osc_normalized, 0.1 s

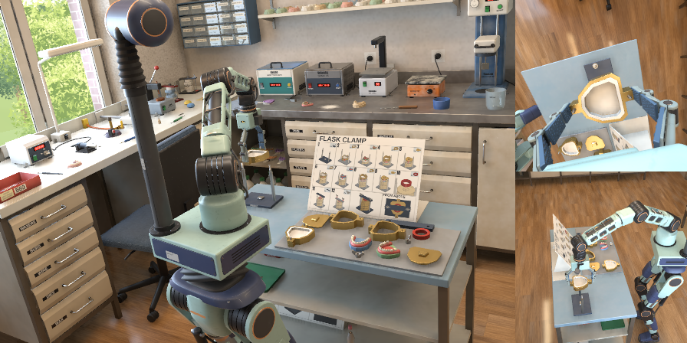R 576 346 213, 0 0 -100, 99 16 0, 123. Base. Camera -885 -972 893, 69 62 -36, 62 -77 -13

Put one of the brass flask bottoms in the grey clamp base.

[-0.001, 0.006, -0.050, 0.000, 0.000, 0.000, -0.65, 0.000, 0.000, 0.000]
